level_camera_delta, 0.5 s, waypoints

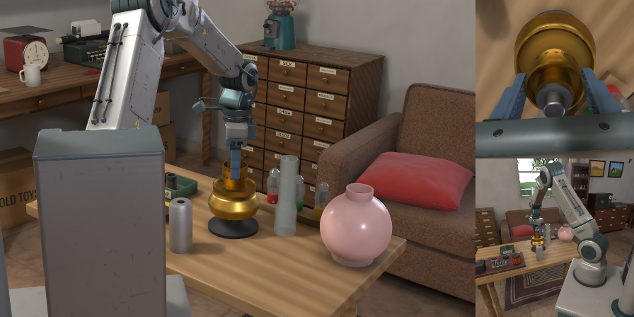R 9 526 1316, 0 100 0, -2 0 100, 59. Base. Camera 1460, 1 36 93, 100 -3 0

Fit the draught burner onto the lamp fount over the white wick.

R501499500499632499490 B500500500
